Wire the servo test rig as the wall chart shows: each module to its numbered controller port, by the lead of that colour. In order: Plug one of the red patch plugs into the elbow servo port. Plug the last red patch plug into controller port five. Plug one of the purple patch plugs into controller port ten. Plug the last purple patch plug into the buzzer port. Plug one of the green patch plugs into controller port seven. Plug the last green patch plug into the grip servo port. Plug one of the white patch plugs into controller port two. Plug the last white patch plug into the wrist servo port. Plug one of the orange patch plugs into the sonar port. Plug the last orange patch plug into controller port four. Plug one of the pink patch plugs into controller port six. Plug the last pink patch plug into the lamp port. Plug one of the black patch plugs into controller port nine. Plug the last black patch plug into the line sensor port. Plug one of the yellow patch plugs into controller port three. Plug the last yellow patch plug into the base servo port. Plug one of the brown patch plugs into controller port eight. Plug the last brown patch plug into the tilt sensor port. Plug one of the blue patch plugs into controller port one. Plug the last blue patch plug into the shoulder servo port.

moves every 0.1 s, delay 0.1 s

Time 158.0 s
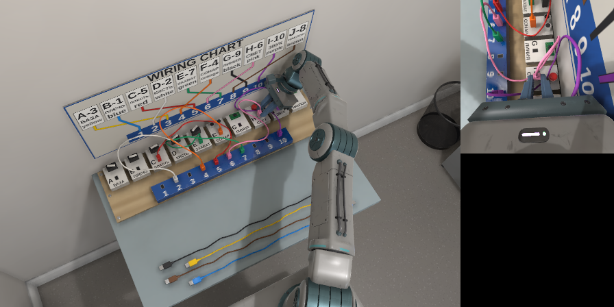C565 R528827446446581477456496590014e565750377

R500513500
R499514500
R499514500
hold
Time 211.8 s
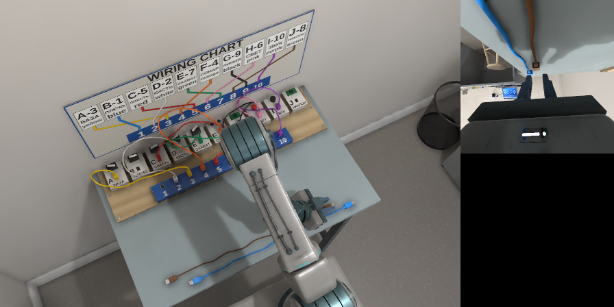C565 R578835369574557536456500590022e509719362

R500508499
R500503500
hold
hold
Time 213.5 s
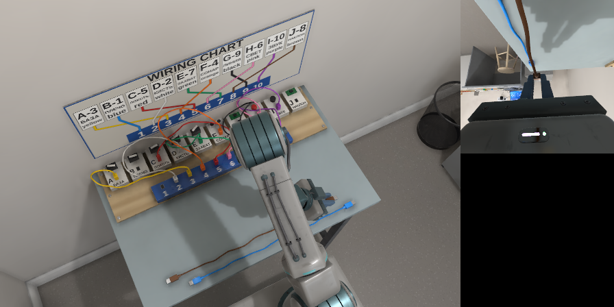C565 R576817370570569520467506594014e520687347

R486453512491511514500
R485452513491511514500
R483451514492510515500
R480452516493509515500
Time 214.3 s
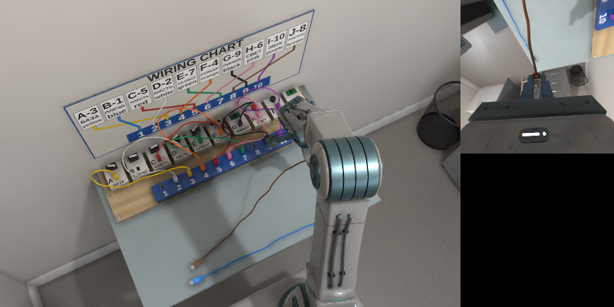C565 R560777384535593489488516598014e548665325

R461484540497503517500
R460491543499500518500
R459496544500497519500
R459504543502491520500
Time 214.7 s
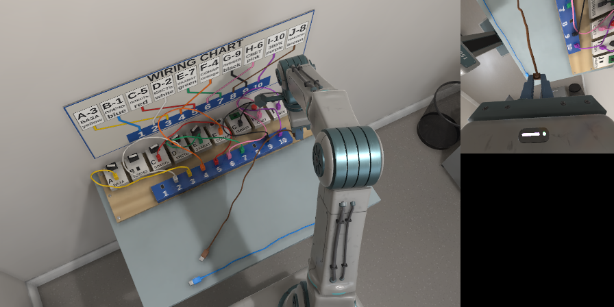C565 R543770402510598485486516598014e550671336

R460514542503485521500
R466528535503485520500
R475542525501489519500
R484551513498493518500
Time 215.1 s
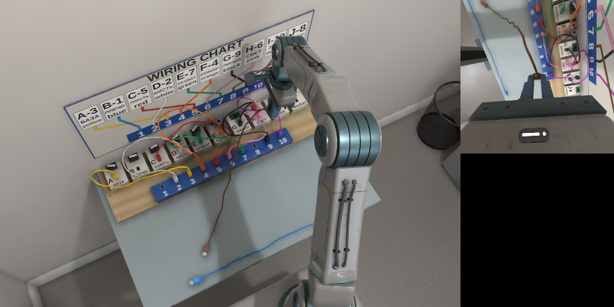C565 R528778418484598487464506593014e555683350

R491555504495496518500
R495557499494498517500
R496558498494498517500
R497553497495497515500
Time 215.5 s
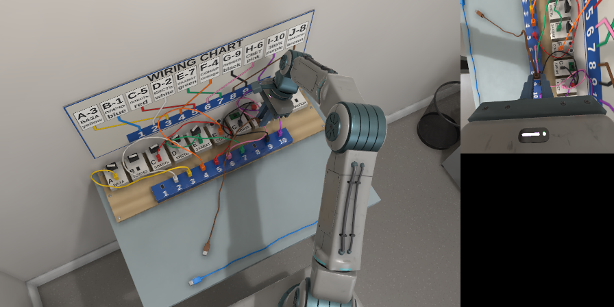C565 R524801420461590479457502590014e566702363

R497546497496498513500
R498536498497499508500
R499527499
R500515500
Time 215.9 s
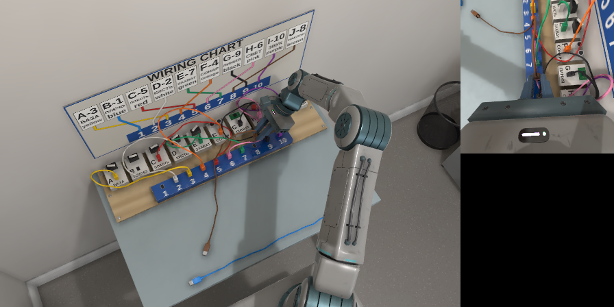C565 R523819419448581473455500589014e572717369

R500506499500500500500
hold
hold
hold
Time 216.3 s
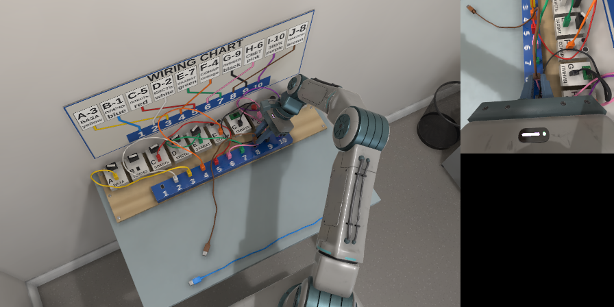C565 R523822419448581473455500589014e572718369

hold
hold
hold
R500501499
hold
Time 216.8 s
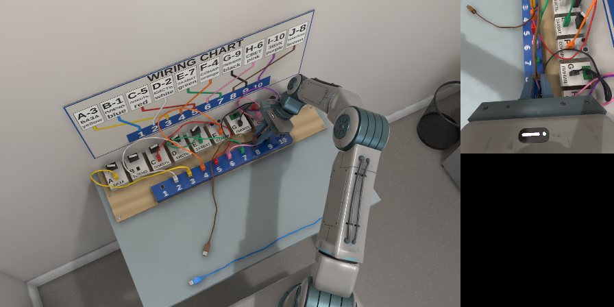C565 R523822419448581473455500589014e572718369

R500500500
hold
hold
hold
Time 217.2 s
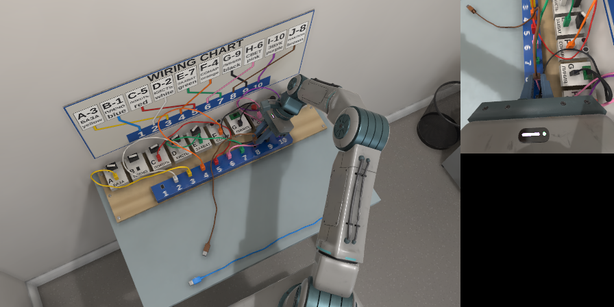C565 R523822419448581473455500589014e572718369

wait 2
R498499503
R497497506
R496496507500501500500
R496497507
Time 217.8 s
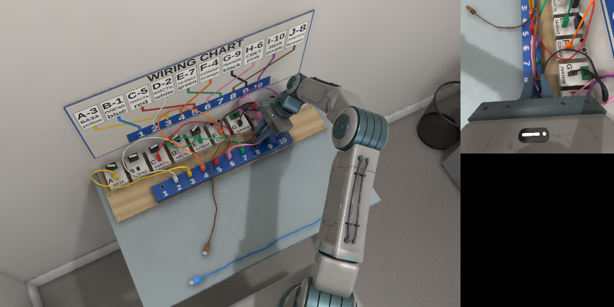C565 R522821421448581473455500589014e571718370

R497505504
R498512502
R500513500
R501509500
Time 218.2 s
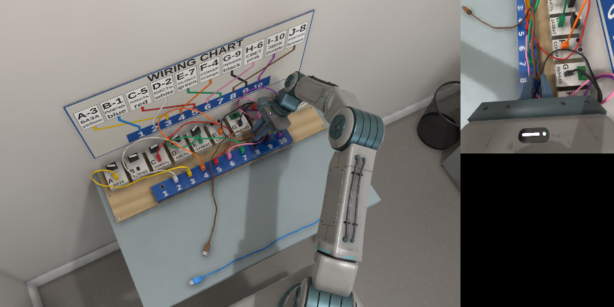C565 R521824422448581474455500589014e571722371

hold
R500501500
hold
hold
R502500497499500501500
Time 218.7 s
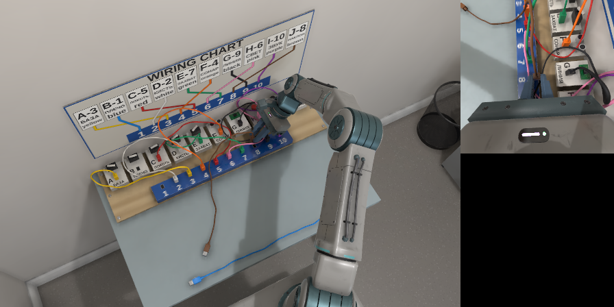C565 R521825422448581474455500590014e571723371

R503500494
R505500492
R505500491
R504500493
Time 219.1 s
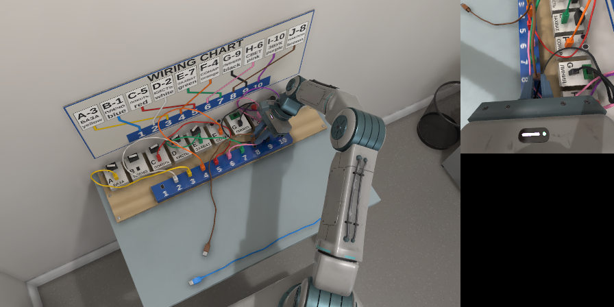C565 R523825420447580473455501590014e573721370

R502500496
R500499500
R498500503
hold
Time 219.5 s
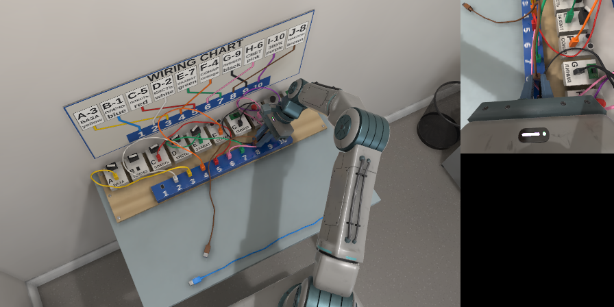C565 R523825418447580473455500590014e573721370

R500502501
R500503500
R500504500
hold
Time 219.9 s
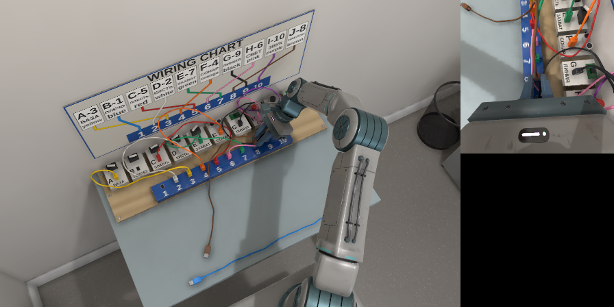C565 R523826419447580473455501590014e573722370

hold
hold
R500506500
R500510500
R500513500
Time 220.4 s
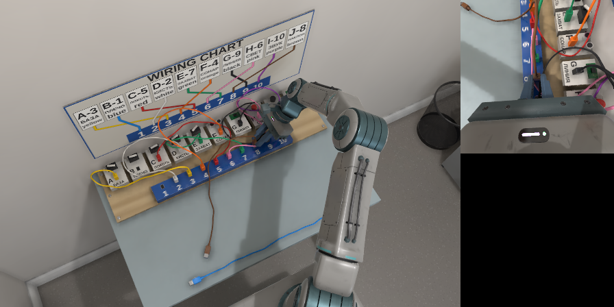C565 R523827419447580473455500589014e573723371

R500514500
hold
hold
hold
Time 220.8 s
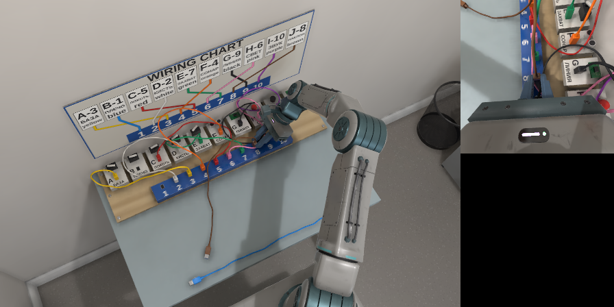C565 R523829419446580473455500589014e573725371

hold
hold
R500504500
R500499500
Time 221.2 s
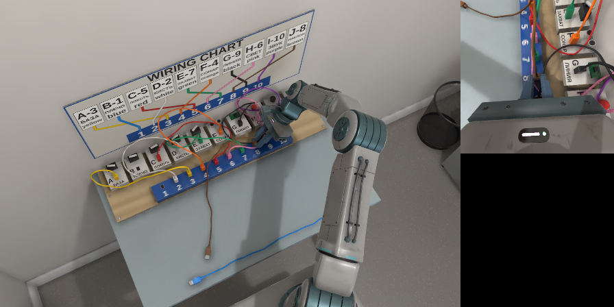C565 R523829419446580473455500589014e573724371

R500498499
hold
hold
R500500500
